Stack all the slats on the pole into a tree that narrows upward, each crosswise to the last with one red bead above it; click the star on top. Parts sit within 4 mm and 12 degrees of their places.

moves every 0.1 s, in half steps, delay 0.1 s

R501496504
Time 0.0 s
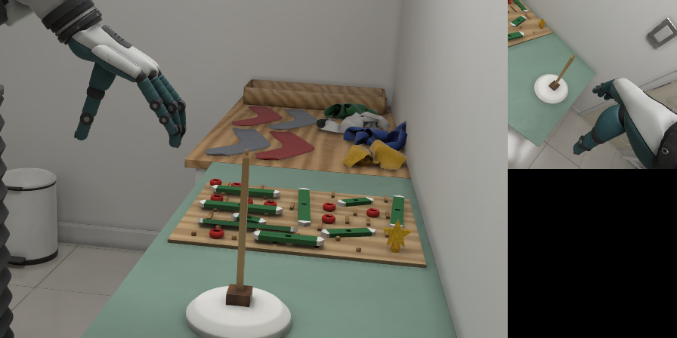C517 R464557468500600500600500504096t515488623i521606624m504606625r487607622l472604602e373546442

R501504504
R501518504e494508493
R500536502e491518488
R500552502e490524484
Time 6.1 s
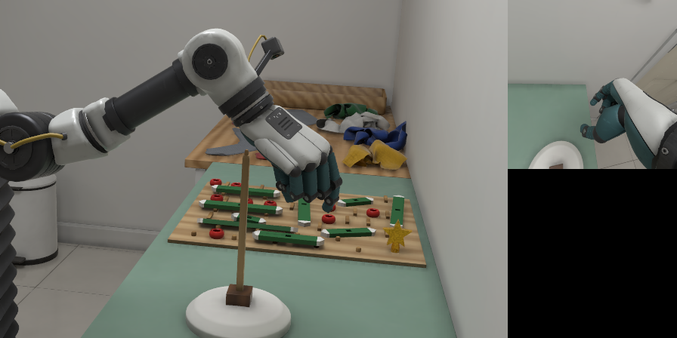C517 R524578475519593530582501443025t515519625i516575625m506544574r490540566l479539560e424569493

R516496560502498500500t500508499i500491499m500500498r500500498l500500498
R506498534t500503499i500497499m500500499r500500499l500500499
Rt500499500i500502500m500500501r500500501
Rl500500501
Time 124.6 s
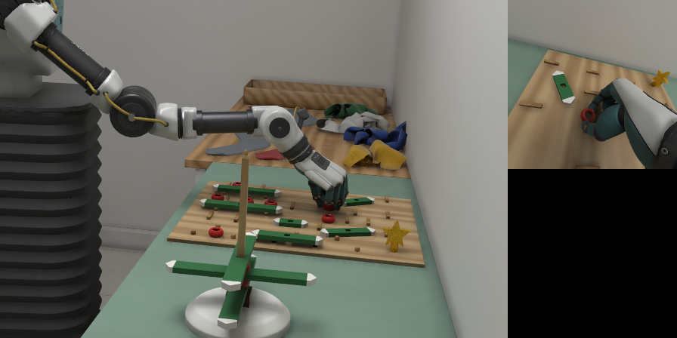C517 R550628622514594531592500460012t515526624i515563625m507544569r490540561l479539555e440581623

R497490503
R497478503m500500497r500501498l500501498
R496460501
R497438495500502500500
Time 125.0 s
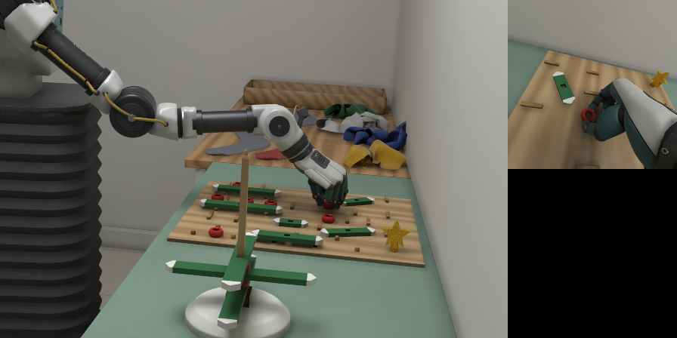C517 R550627623514594531591500460012t515526624i515563625m507544566r491540558l479539553e440581623

R490428482500506500500m500501498r499501499l500501499
R481430463500510500500
R470438443500516500500
R466440426500520500500r500502499l500501500
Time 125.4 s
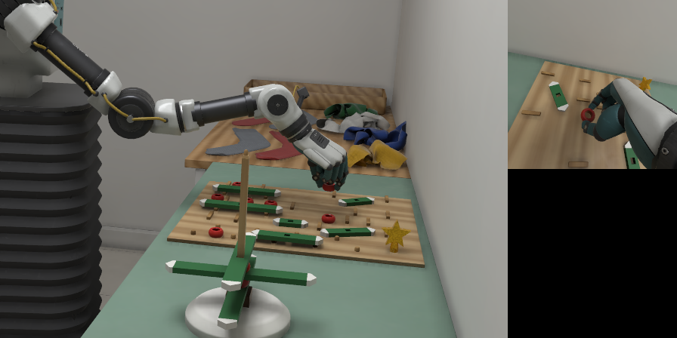C517 R548615619515594531590500456013t515526624i515563625m507545563r490541557l478541551e439582622

R460442417500524500500
R460442415500524500500
R458442415500524500500
R460442415498524500500
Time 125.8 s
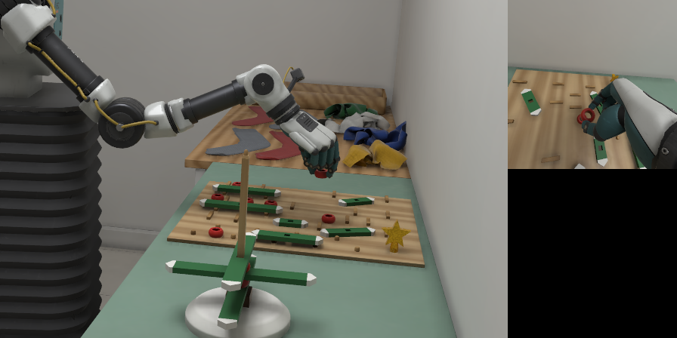C517 R541603602520594528582500442013t515526624i515563625m507545562r490543556l478542551e436586614

R460442415499526502500
R460442415500526502500
R459440413500524500500
R460442415500524500500
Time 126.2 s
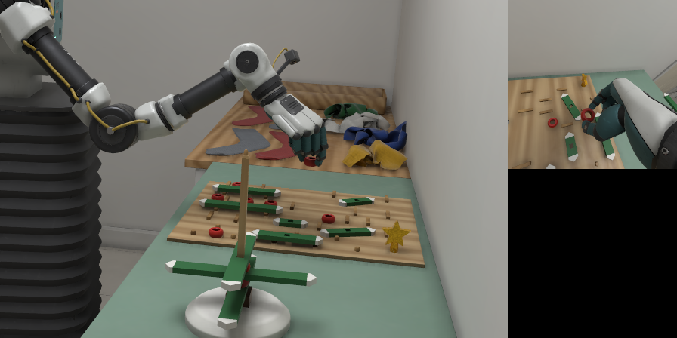C517 R533592584525594524570500429013t515526624i515563625m507545562r490543556l478542551e435586603

R460440415500524500500
R460440417500524500500
R460440415498524500500
R460442415498526500500
